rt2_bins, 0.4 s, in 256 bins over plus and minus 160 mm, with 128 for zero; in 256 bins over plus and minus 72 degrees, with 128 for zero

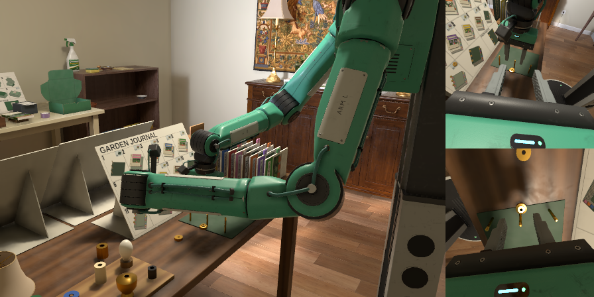R 492 51 80, 0 0 -100, 97 -26 0, 46. L 498 228 206, -9 -93 -35, -99 11 -2, 46. Base. Camera 131 1123 612, 26 -92 -29, -96 -28 3

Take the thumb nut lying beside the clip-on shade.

0 130 127 98 128 128 128 148 128 128 128 128 128 128 148 128 128 128
